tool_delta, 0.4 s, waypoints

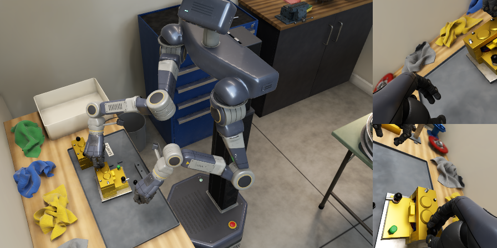R -366 1154 921, 0 100 0, -10 0 -99, 9, tips 14 34 124, 24 57 125, 6 60 125, -9 41 57, -21 40 52. L -155 1149 743, 0 100 0, 88 0 48, 28, tips 15 -25 124, 23 -68 126, 6 -68 126, -10 -40 66, -22 -39 60. Base. Camera 1272, 0 71 71, 100 0 0

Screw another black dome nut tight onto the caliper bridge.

R499499500501499601491t503516495i498493497m500491496r499501499l500501499 L500500500500500500501t500500500i500500500m500500500r500500500l500500500 B500500500
